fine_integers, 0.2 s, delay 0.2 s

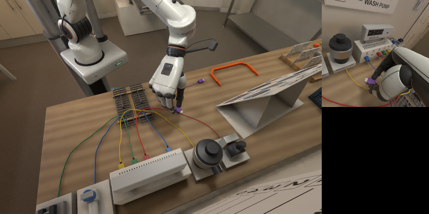R 697 38 128, 25 5 -97, 15 -99 -1, 5, tips 21 47 176, 23 82 178, 9 64 89, -14 61 79, -31 59 72. Base. Camera 878 -240 604, -39 41 -82, 72 69 0
69689,3790,12789,-30802,-2324,-4018,461,2071,4668,17592,2288,8152,17765,896,6366,8943,-1406,6115,7932,-3113,5949,7244,0,0,0

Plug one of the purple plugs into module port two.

70080,-5030,10878,-31304,3735,-3953,0,2414,6974,16826,2664,5885,16883,887,6360,8921,-1425,6156,7890,-3056,5945,7255,3,-1,3
